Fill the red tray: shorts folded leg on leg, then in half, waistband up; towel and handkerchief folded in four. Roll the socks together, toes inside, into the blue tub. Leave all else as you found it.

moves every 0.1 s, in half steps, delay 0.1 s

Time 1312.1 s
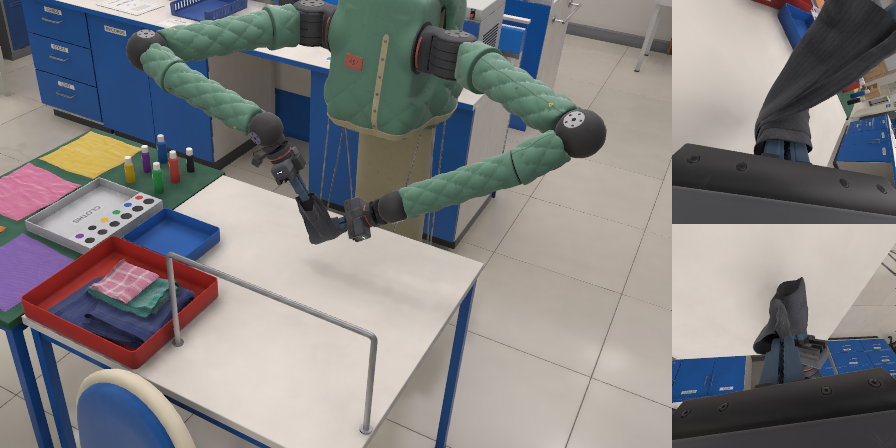C534 R492758662549586490520500598003e374692754 L504785666415550518480438576003e657690644

R504508502 L502498503547472490500
R504506502 L502496503546472491500
R503508500 L500496503546474491500
R501506502 L498496504538478491500
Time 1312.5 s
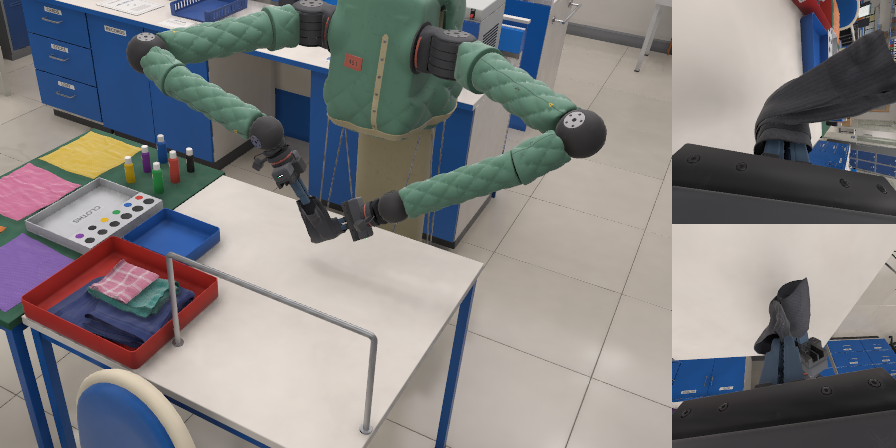C534 R493761662550586490520500598003e375694753 L504785666415550518462419545003e657691645

R500504503 L498498504530482493500
L500498503518490497500
hold
hold
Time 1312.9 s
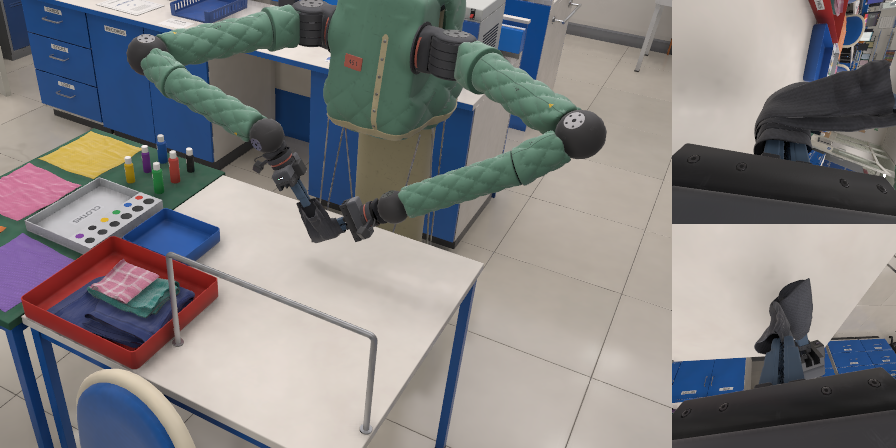C534 R493762662550586490520500598003e375694753 L504785666415550518457415529003e658691645

L500498503
hold
hold
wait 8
R502498509498502501500e504500495
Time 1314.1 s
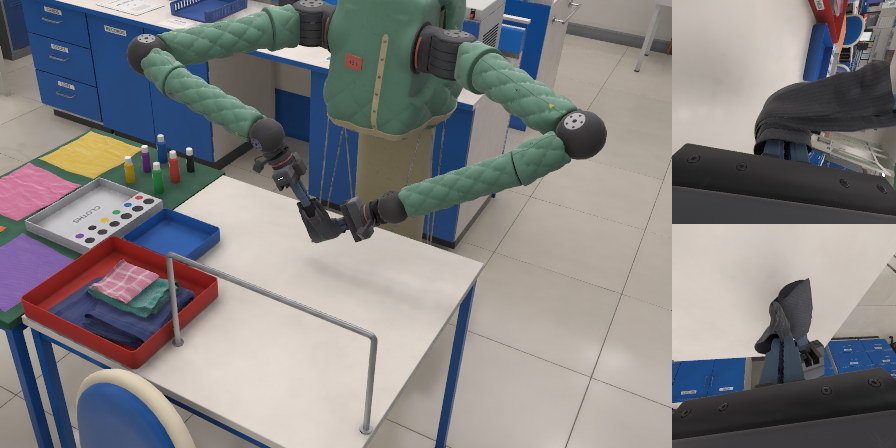C534 R493761662550586490520500598003e375694753 L504785666415550518457415530003e658692645

R504498515496502501500e500496500
R504500522491504502500
R504502529490506503500
R507504532487508502500
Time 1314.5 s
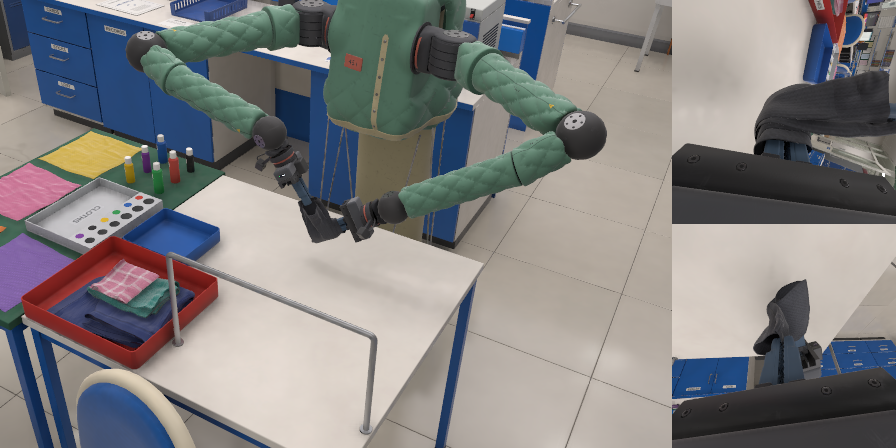C534 R494762666548586483524506597003e373692755 L504785666415550518457415530003e658691645

R509506533485508504500
R512510533482510503500
R512512533481512504500
R514512532479512505500
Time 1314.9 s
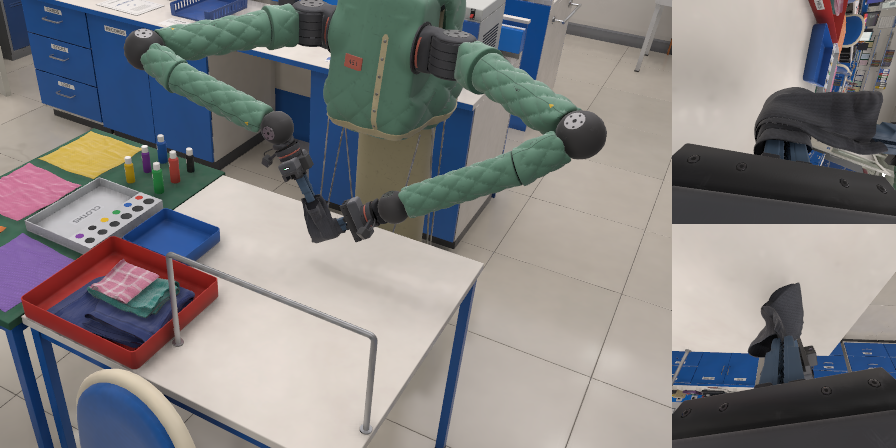C534 R497765672544585469531518593003e371693759 L504785666415550518457415530003e658692645

R514514529478512504500
R513516528478512504500
R511518524480512503500
R511518522480512503500e502550506
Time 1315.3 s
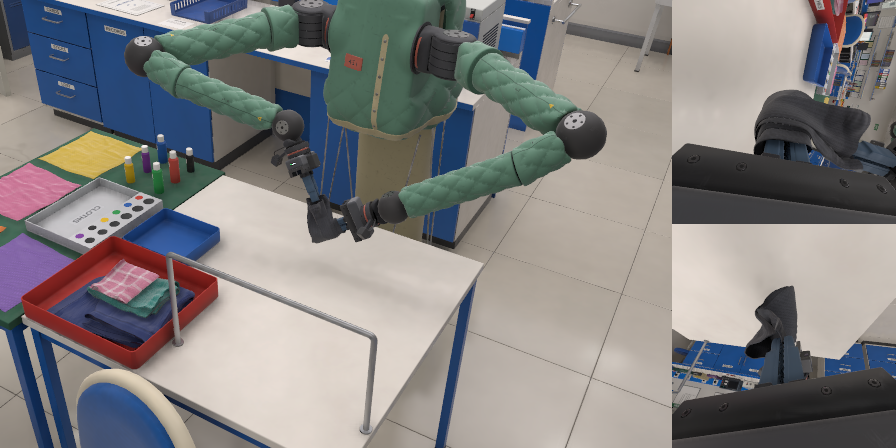C534 R500768677538580453538533586003e370702762 L504785666415550518457415530003e658692645

R513520520479512505500
R516520518479512505500
R518522514478512504500
R517524512478512504500
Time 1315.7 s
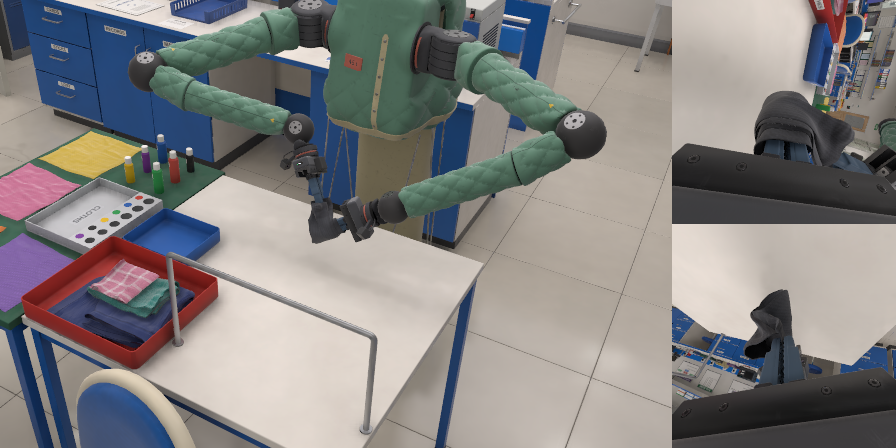C534 R503773680530573438544547577003e372715762 L504785666415550518457415530003e658692645

R516524511478512504500
R514524505478512504500
R514526502479512505500
R513524498481512504500 L498496501502498499500
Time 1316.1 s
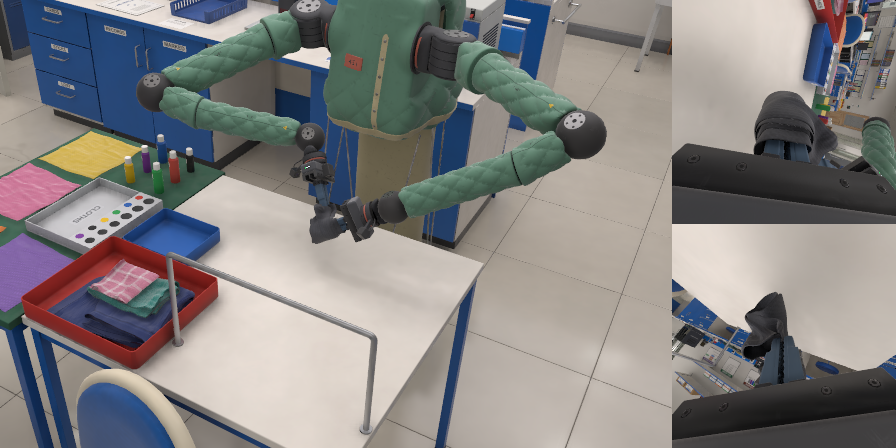C534 R506780681520562424549561562003e376731762 L504785667415550518456415530003e657692645

R514526495481512504500
R512524493481510504500e526554495
R510520493482508503500e524542495
R506516495487506502500
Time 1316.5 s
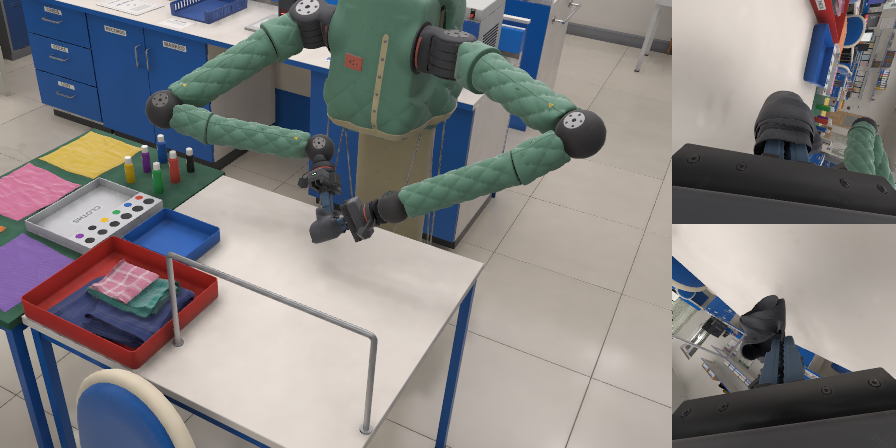C534 R509784679514552416552569551003e382743761 L504785667415550518456415529003e657691645

R506512498492504503500
R503506500
hold
hold
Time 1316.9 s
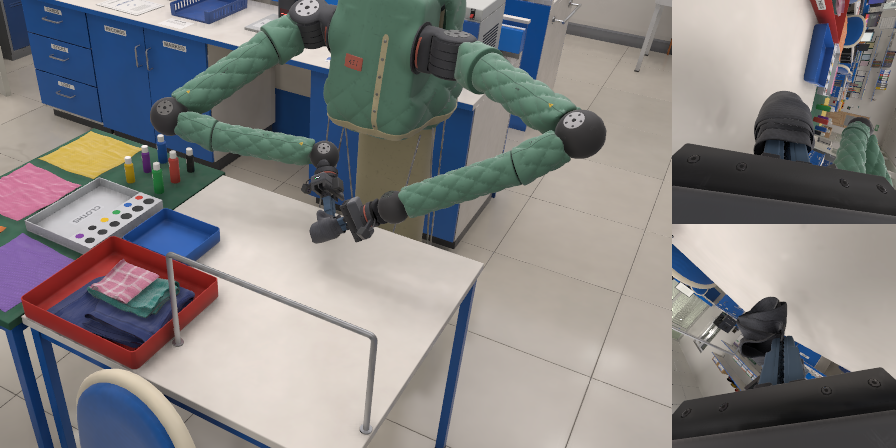C534 R509786678511549414552571547003e384747761 L504786667415550518456415529003e657691645

R500500503502500499500
L498494501
hold
R496496501
R490490497503500500510
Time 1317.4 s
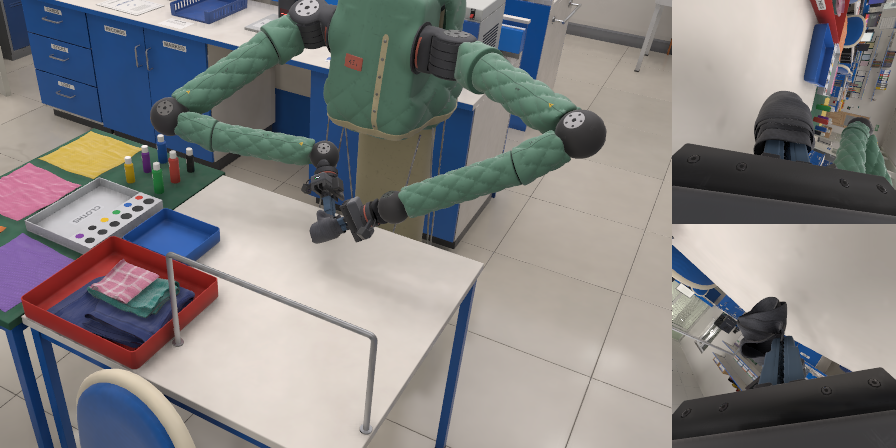C534 R509785678511549413553571547003e383747761 L504786667415550518456415529003e657691645

R490492497503500500509
R493496498503498500522
R496494508503498500500
R497490520507496500518
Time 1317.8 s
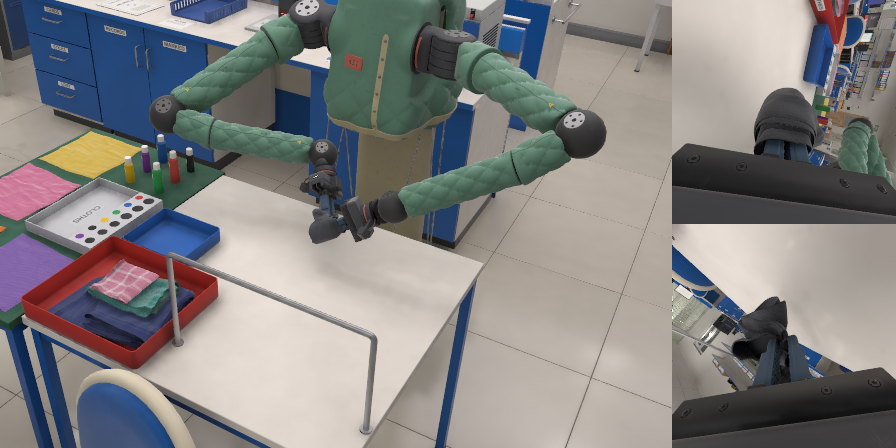C534 R508784677512550414552570548012e382745762 L504785666415550518456415529003e657691645

R494484529510492497500
R489476533515490496508
R480474527520488497500e464430512
R475470513525486497508e459410508
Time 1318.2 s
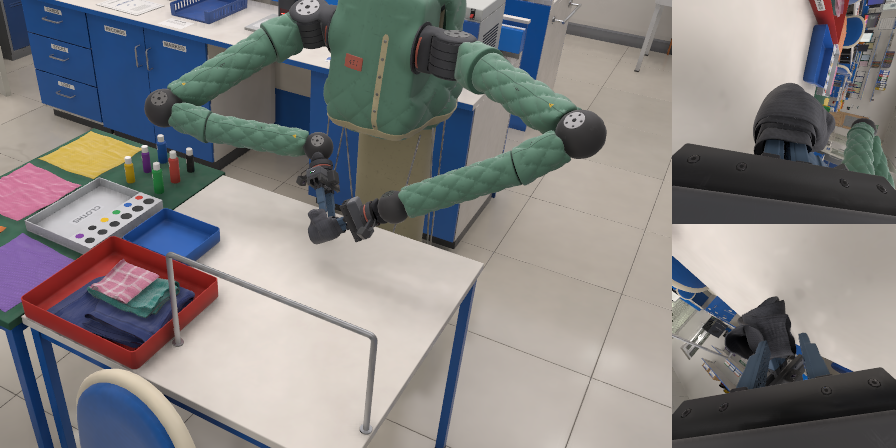C534 R506781683517558420551564557038e377736764 L504785666415550518456415529003e657691645

R472470503528484494500e462402509
R474472499528484494509e470408507
R473472497528484494500e475406506
R476476495527484493507e481406502
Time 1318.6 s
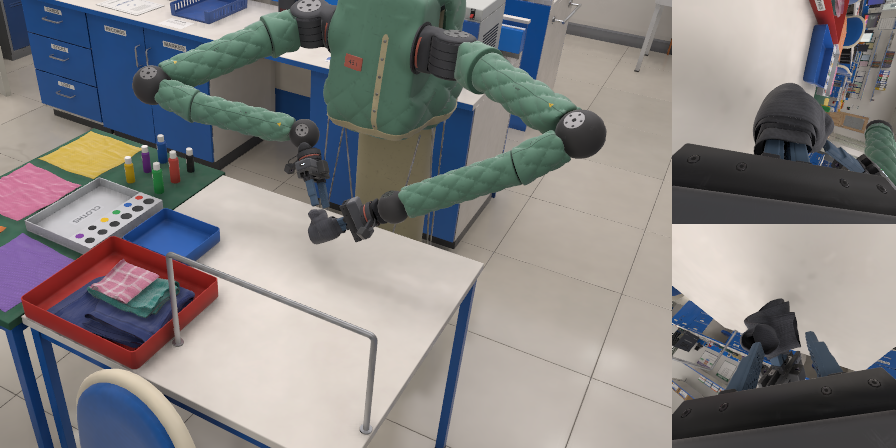C534 R501775683528571435545550574055e370716766 L504785666415550518456415529003e657691645

R481482492527484493500
R484488489526484495505
R489490486526484495500
R490492483528484494506
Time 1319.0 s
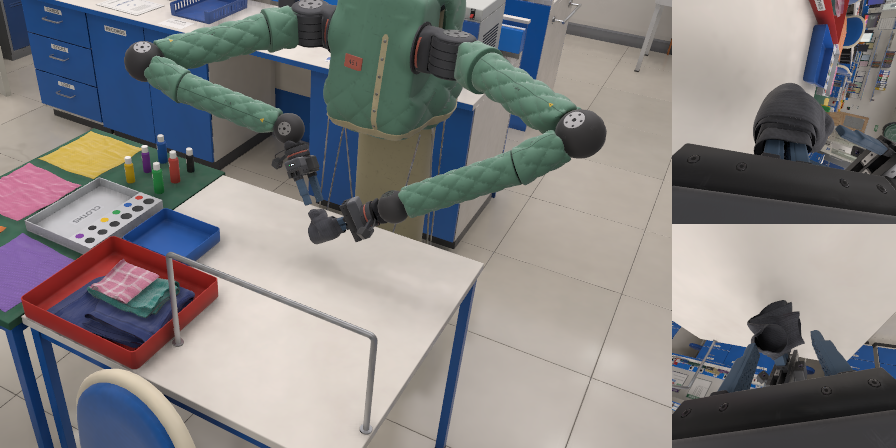C534 R496772680539581457536529588067e368699764 L504785666415550518456415529003e657691645

R488494481528484494500
R487496480526484495505
R489494478526484495500
R489496476528484494506e518494467 Le494508495
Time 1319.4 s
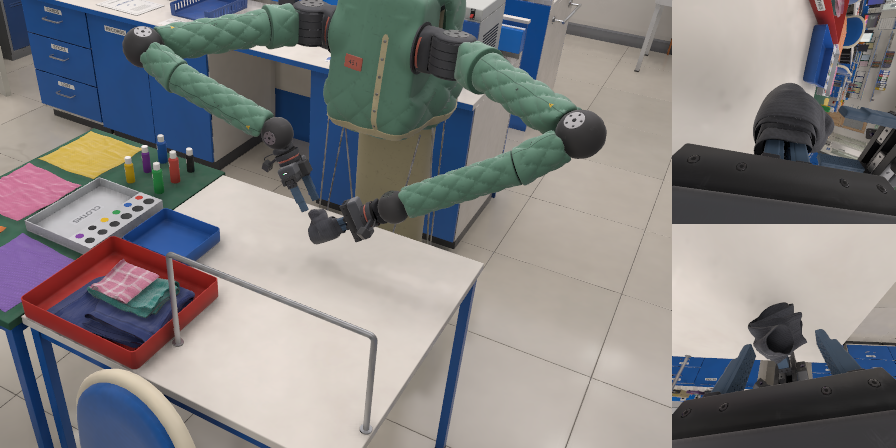C534 R494772676545586476528512595078e371690759 L504785666415550518456415529003e657691645

R489496476527484493500e521510465
R491496477525484494506
R492496479526484495500
R492498479528484494503
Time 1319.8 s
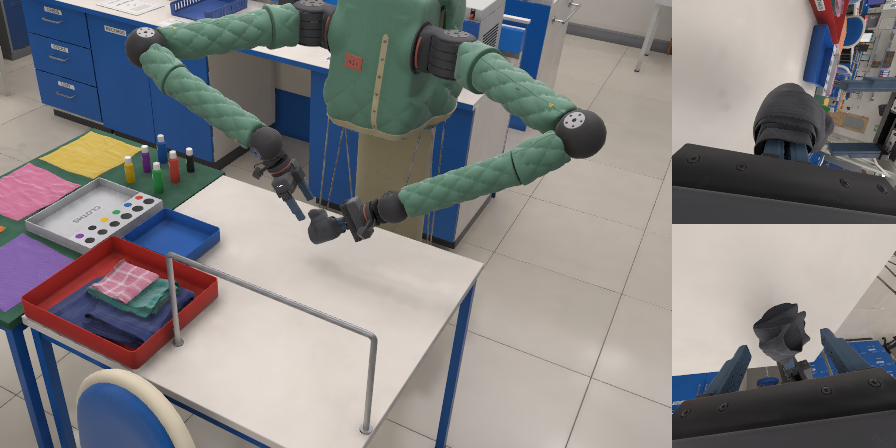C534 R492771670551586499516492598090e375692752 L504785666415550518456415529003e657691645

R493498480528484494500
R496500481526484495500
R498502481526484495500e539526449
R500508483525484494504e544526445
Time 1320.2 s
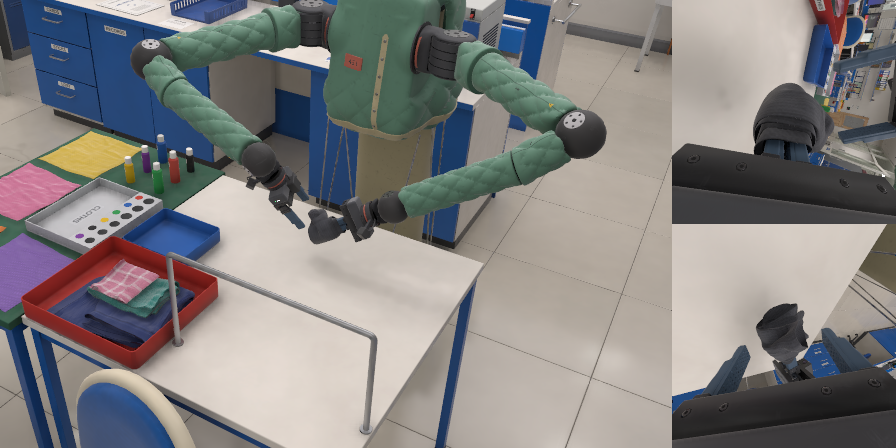C534 R491771665553582523503471596093e381697744 L504785666415550518456415529003e657691645

R502512483525484494500e547534445
R504516482526484495500
R505516484524486495500
R508514487522488496500
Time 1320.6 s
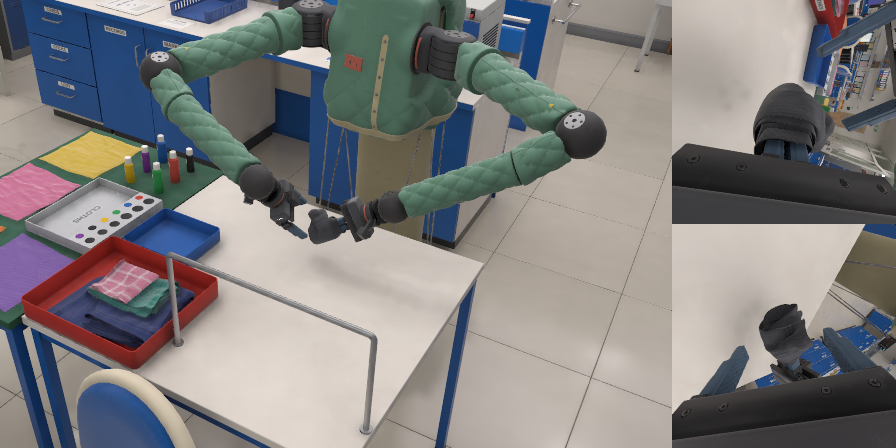C534 R491775660553572545491453588097e390704733 L504785666415550518456415529003e657691645

R506510491515492496500
R504506495509494498503
R500502500504496499500
hold
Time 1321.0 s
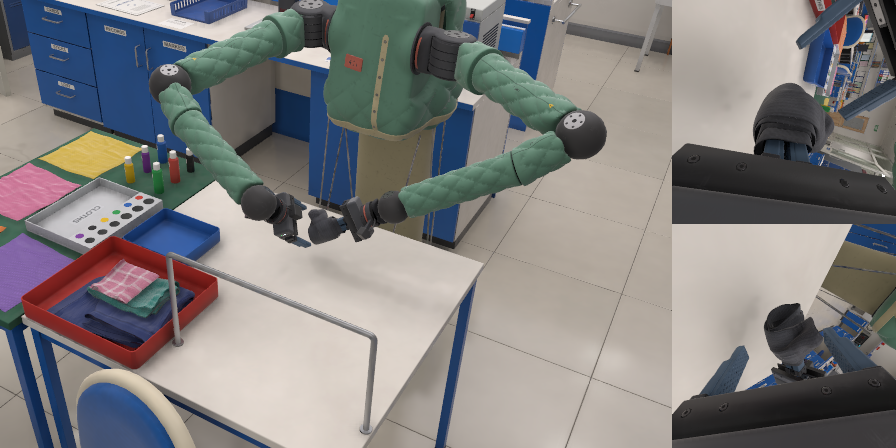C534 R492777658551566555484444582100e395707729 L504785666415550518456415529003e657691645

R500498503
hold
hold
hold
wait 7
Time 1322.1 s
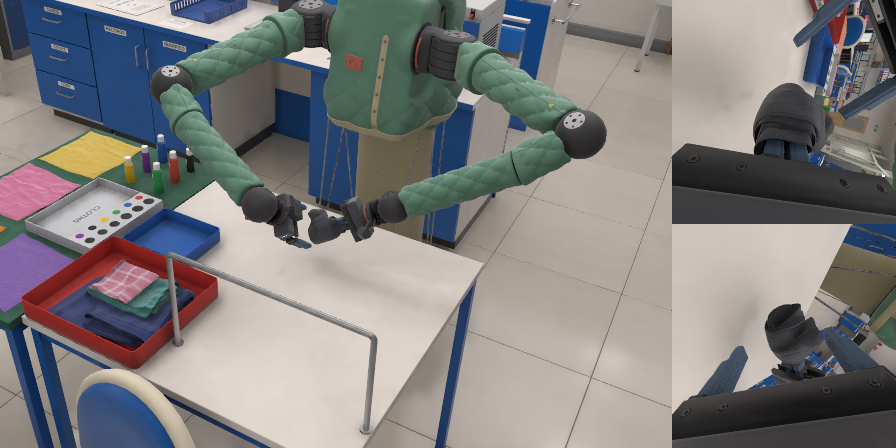C534 R492777658551566555484444581100e395707729 L504785666415550518456415529003e657691645

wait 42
R502500506
R504502509501500502503
R507506512
R511508514502498499505e511508492
R514512519
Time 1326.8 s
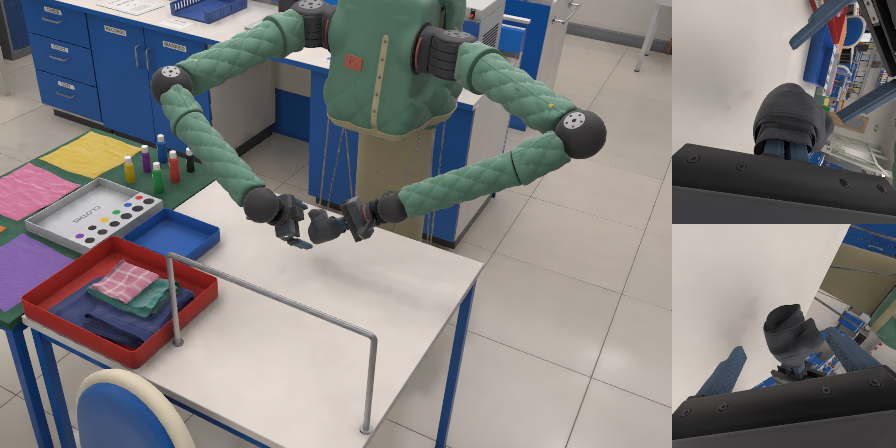C534 R494779659551566556484443581105e395708729 L504785666415550518456415529003e657691645

R515514521502498499503
R515516524
R517516522
R515516521501500502500
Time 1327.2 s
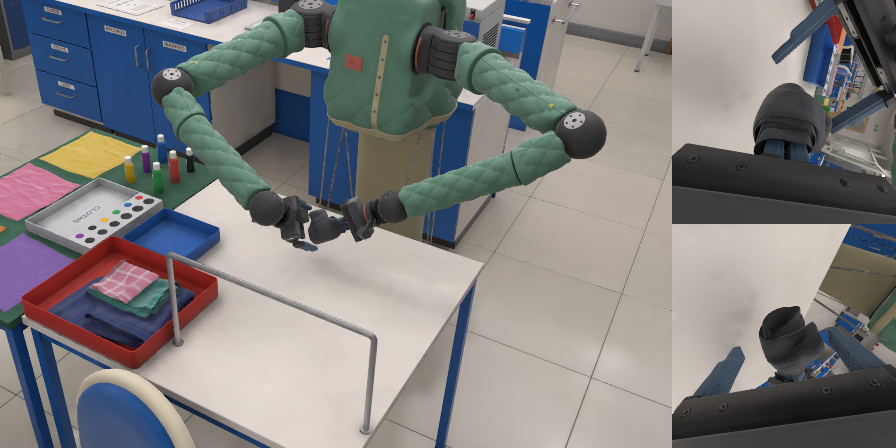C534 R497782663551565557483443580108e396710729 L504785666415550518456415529003e657691645

R515516521
R515516521502500499500e513516490
R515516521
R513514518
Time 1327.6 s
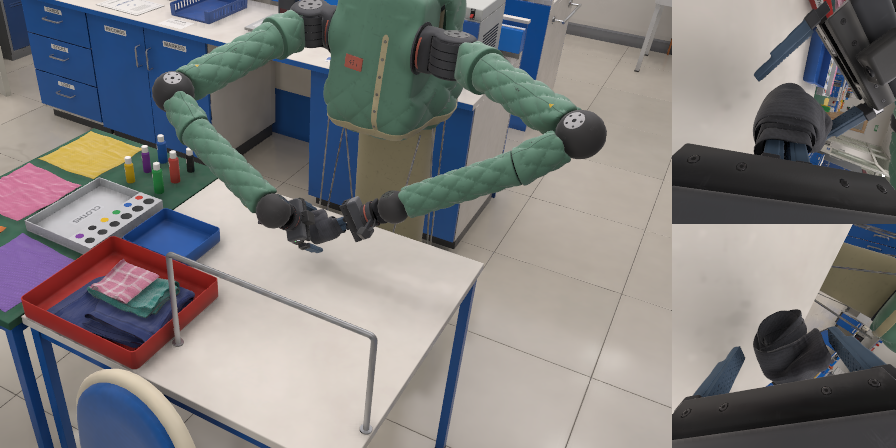C534 R501787667551564558483442579108e396712729 L504785666415550518456415529003e657691645

R512514516
R508510511
R504506509
hold
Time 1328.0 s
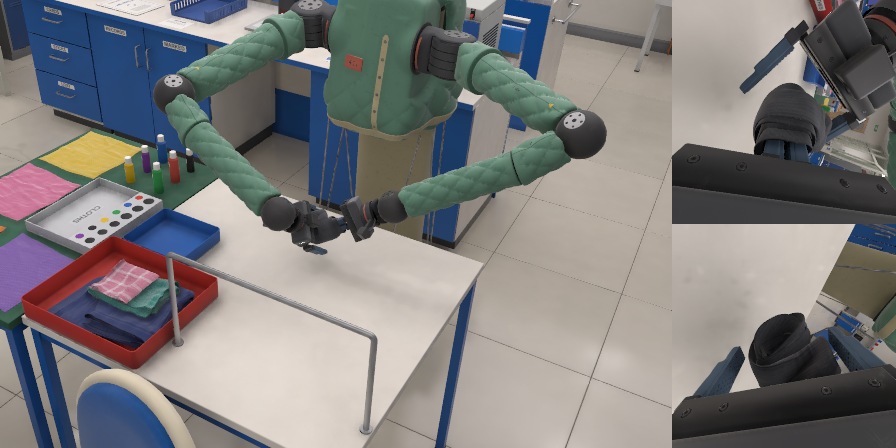C534 R503790670551564558483442579108e396714729 L504785666415550518456415529003e657691645

R501498504
hold
hold
R500498503498498501476
R500498503498498501460
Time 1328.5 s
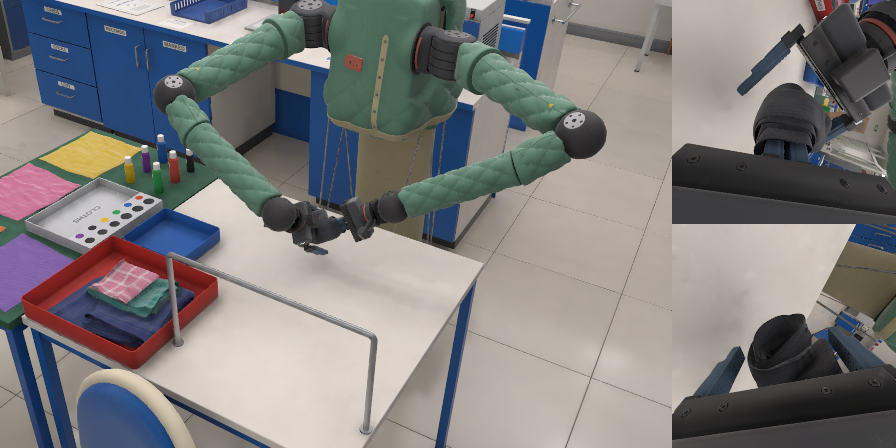C534 R504790670551564558483442579108e396714729 L504785666415550518456415529003e657691645

R500498503500500500460
R500498503500500500460
R500498503500500500472
R498498501500500500490
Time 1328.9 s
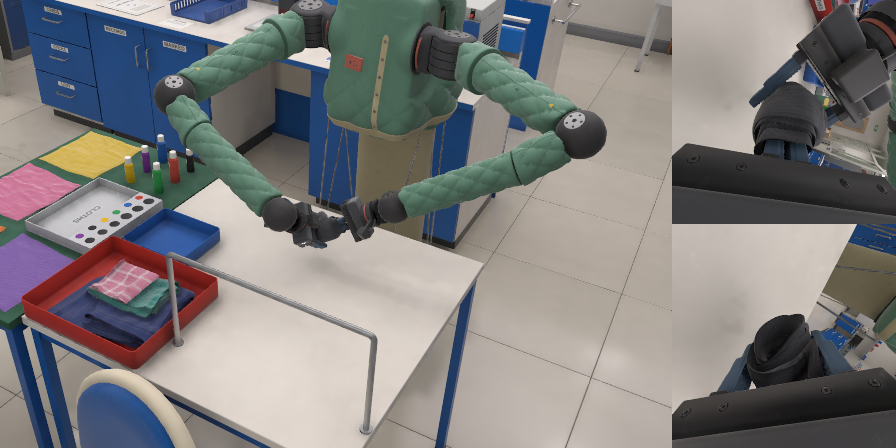C534 R504790670550564558482442579068e397714728 L504785666415550518456415529003e657691645

R498498501500500500490
R500496503497500500490
R500498503497500500490
R500498503500500500490
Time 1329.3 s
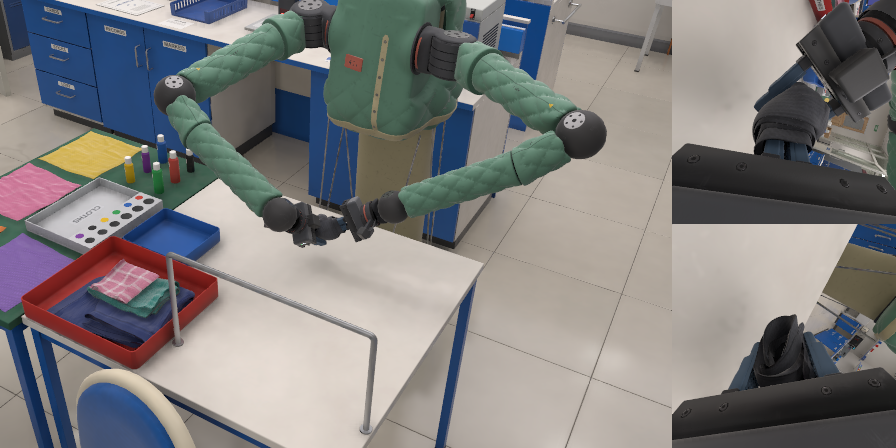C534 R503790670550565558482443580038e396714729 L504785666415550518456415529003e657691645

R501496502500500500490
R501496502500500500490
R500498503500500500490
R501496502500500500490
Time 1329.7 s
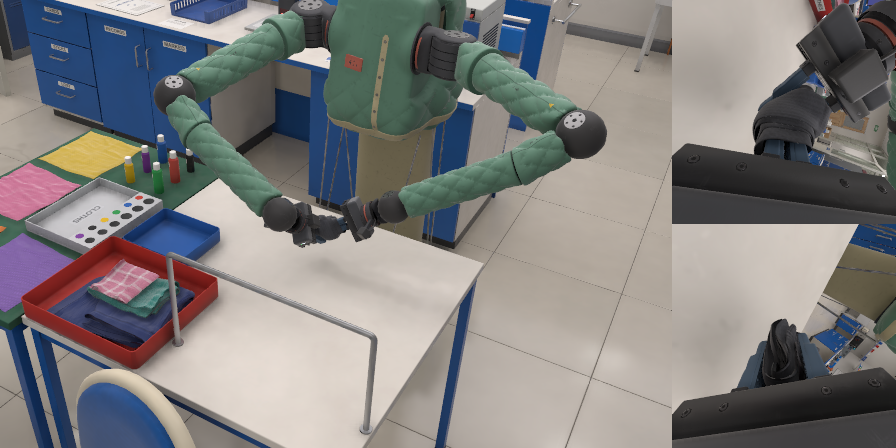C534 R503790670550564558482442580039e397714729 L504785666415550518456415529003e657691645

R500496503500500500490
R501496502499500498490 L498498504500500500500
R501496502499500498490
R503496500498500501490
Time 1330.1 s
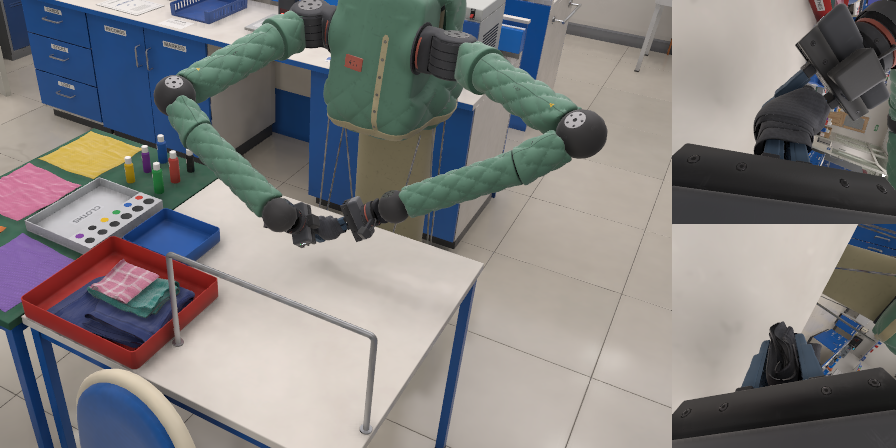C534 R503790670550564558482442579028e397715729 L505785666415550518456415529003e658690645

R503496500498502501490
R504494502499502498490
R504494502499502498490
R503494500499500498490
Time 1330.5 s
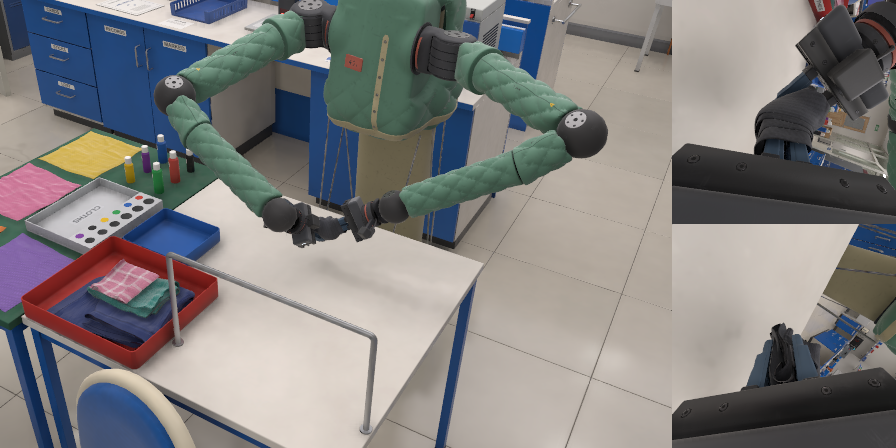C534 R503790670550564558482442579022e397715729 L505785666415550518456415529004e658690645

R503494500499500498490
R504494502500502500490 L494500505
hold
hold
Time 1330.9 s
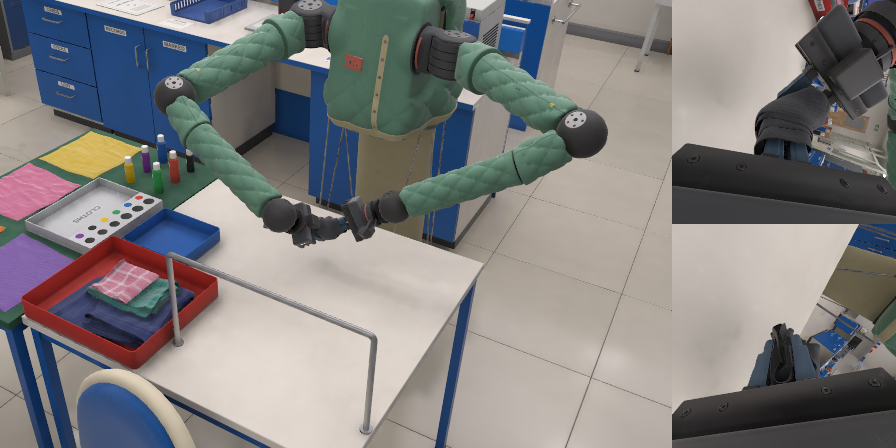C534 R503790670549564559482442579020e397715729 L505785666415550518456415529004e658690645

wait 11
L494500505500500500510
L494500505500500500505
hold
hold
hold
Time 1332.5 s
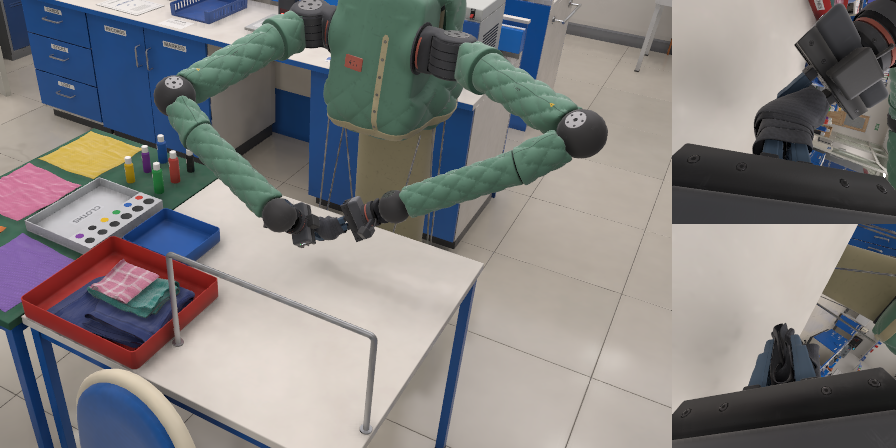C534 R503791670550564558482442579019e397715729 L505785666415550518456415529005e658690645

L495500504
L497498502
L500496503
L502496503
L504494502
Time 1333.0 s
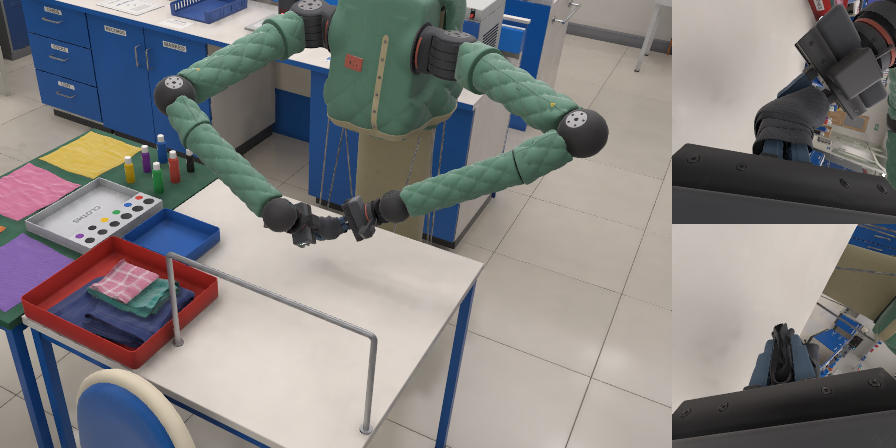C534 R503790670550564558482442579018e397715729 L505784666415550518456415529005e658690645

L508492501
L510492500
R498498501497500500490 L513490500
L514490499
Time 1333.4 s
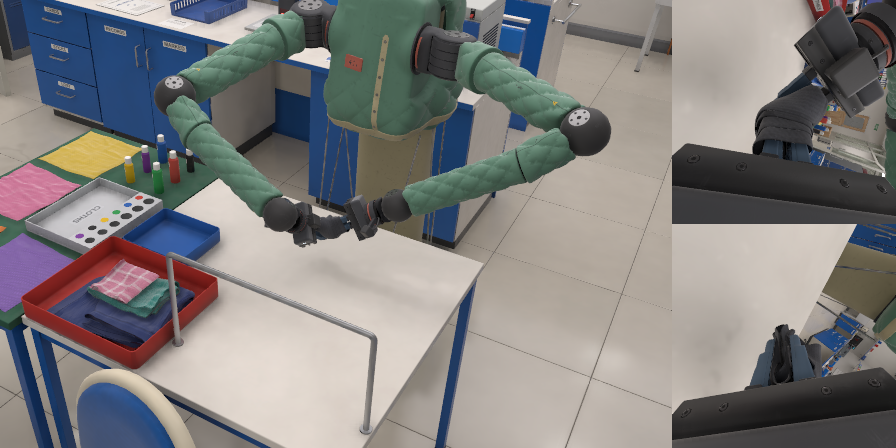C534 R504790670550564558482442580015e397715729 L507783666415550518456415529006e660689647

R495498504500500500493 L516488498
R496500505500500500493 L516488498
R495500504500500500493e506502495 L519488498
L519488498
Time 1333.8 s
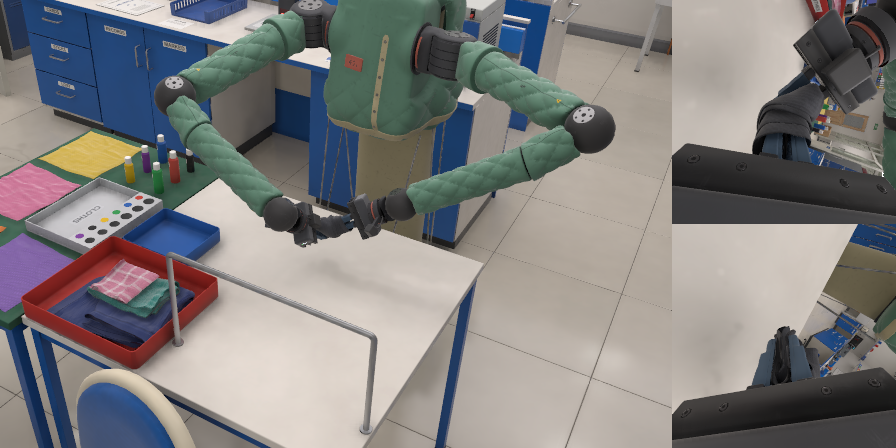C534 R504790670550564558482442580013e397714728 L510782665415550519456415529006e663688648

L519486498
L513490500
hold
hold
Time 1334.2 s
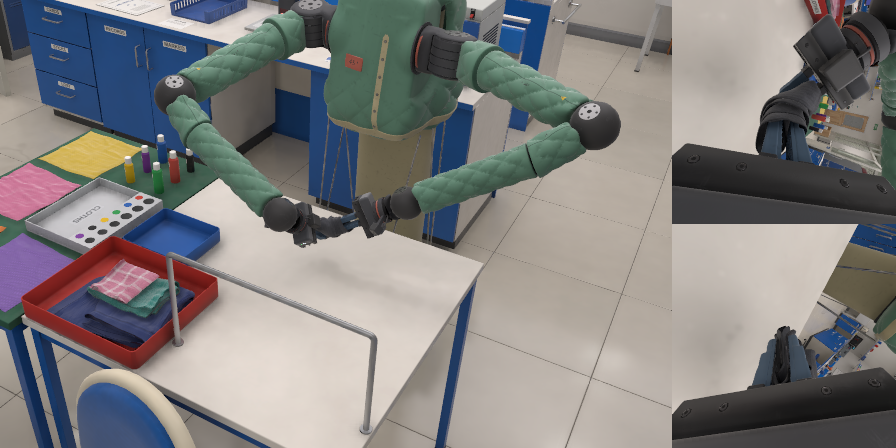C534 R504790670550564558482442580013e397714728 L512781665415550518456415529007e666687650

hold
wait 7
L501496502
L504494502
L507492502
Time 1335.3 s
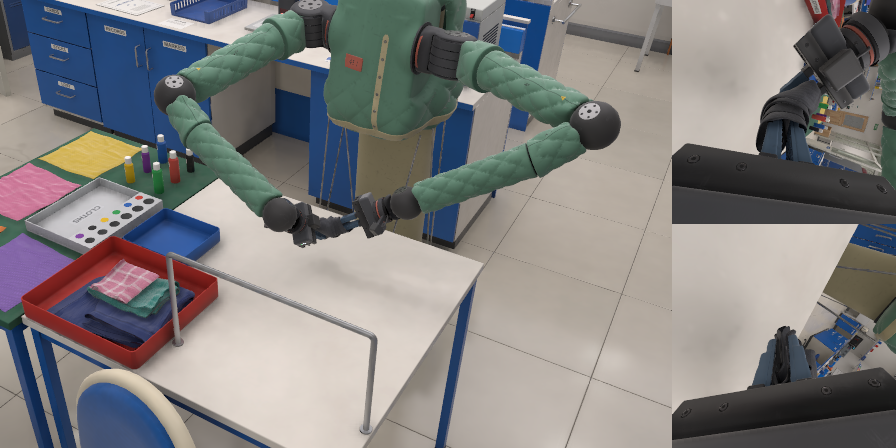C534 R504790670550564558482442580013e397714728 L512780665415550518456415529007e666687650

L511490502
L513488500
L514488499
L513488498
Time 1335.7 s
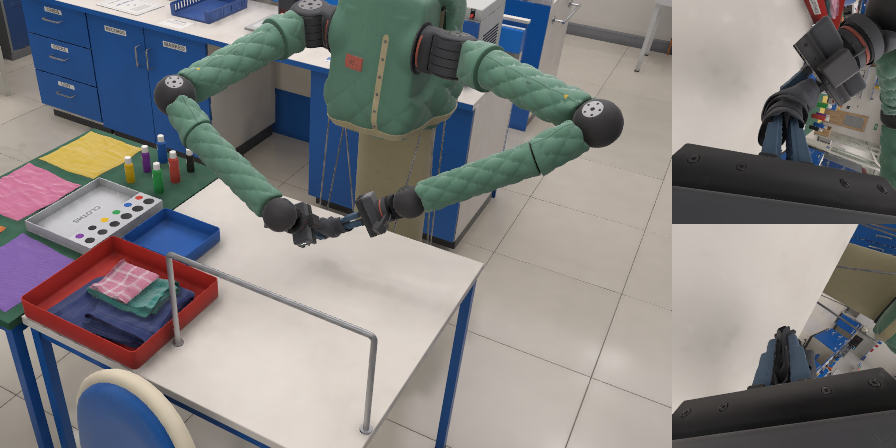C534 R504790670550564558482442580013e397714728 L514779664415550518456415529007e669685652

L512488499
L513490500
L514490502
L513488500
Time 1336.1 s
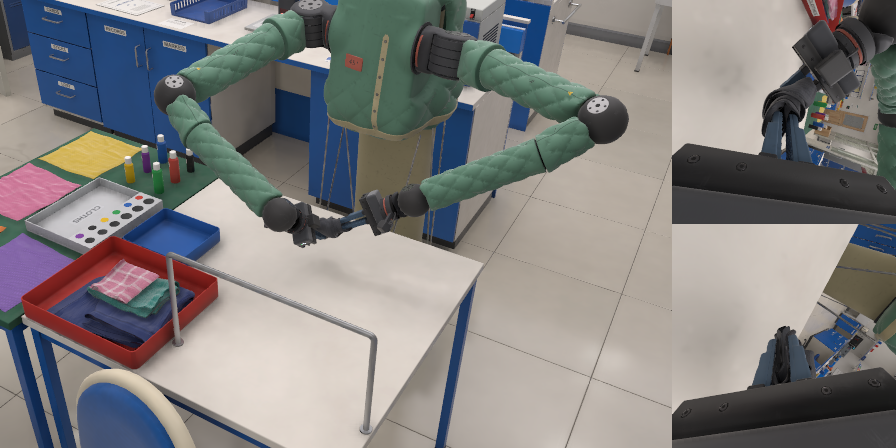C534 R504790670550564558482442580013e397714728 L517777664415550518456415529007e672684654

L513486500
L513488500
L513488500
L513488500
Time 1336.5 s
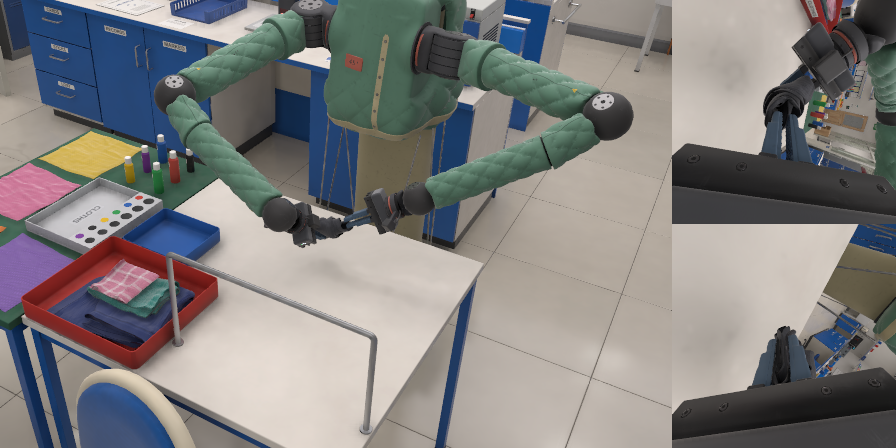C534 R504790670550564558482442580013e397714729 L520776663415550518456415529007e676683656

L514488499
L514490499
L513490500
L513488500
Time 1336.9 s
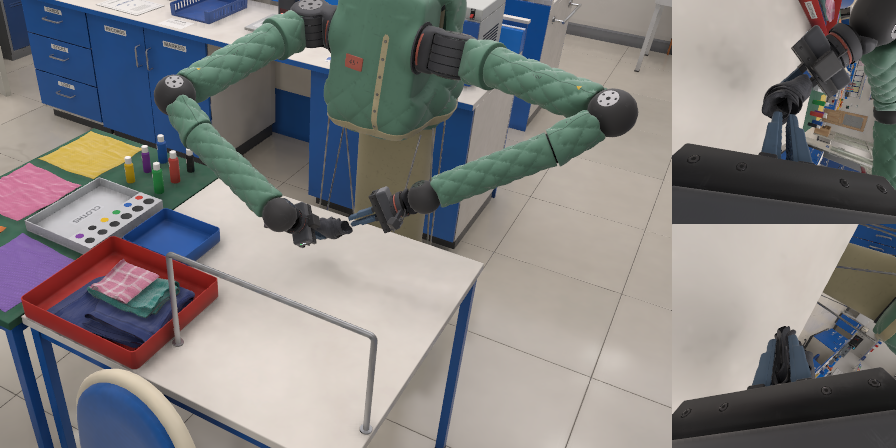C534 R504790670550564558482442580013e397714729 L524774662415550518456415529007e679682659

L514486499
L517486500
L520486500
L519484498
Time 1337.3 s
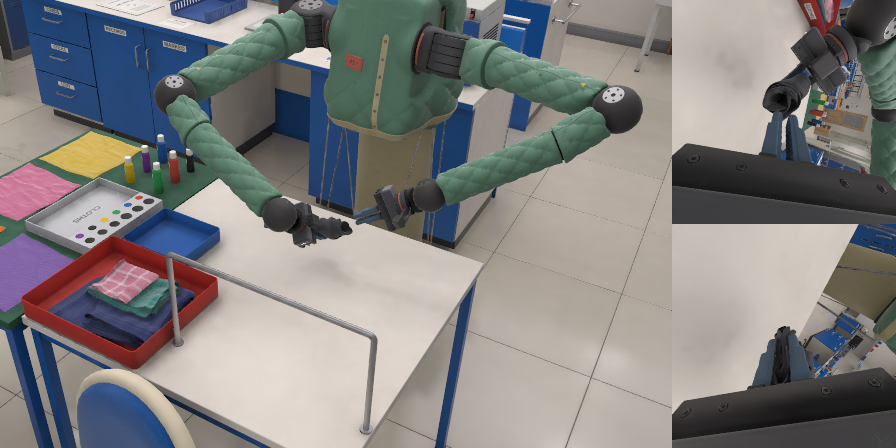C534 R504790670550564558482442580013e397714729 L527772662415550518456415529007e683681662

L514488499
L508492501
L504494502
hold
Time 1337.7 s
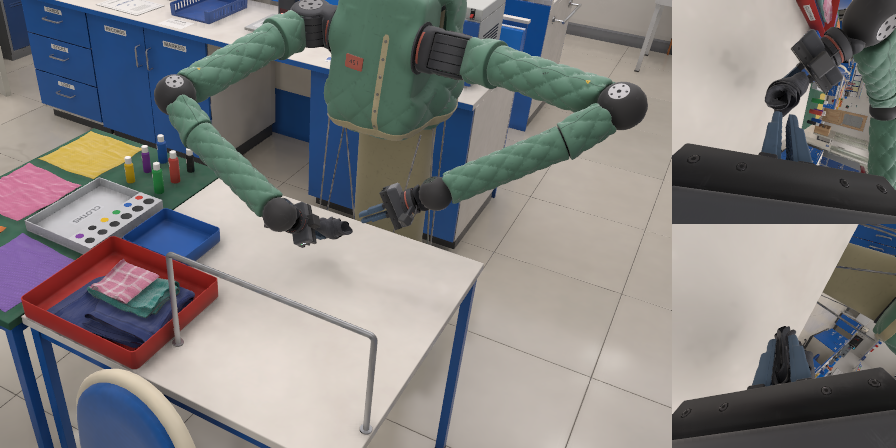C534 R504790670550564558482442580013e397714729 L530770661415550518456415529007e685680664

hold
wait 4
L501494502
hold
hold
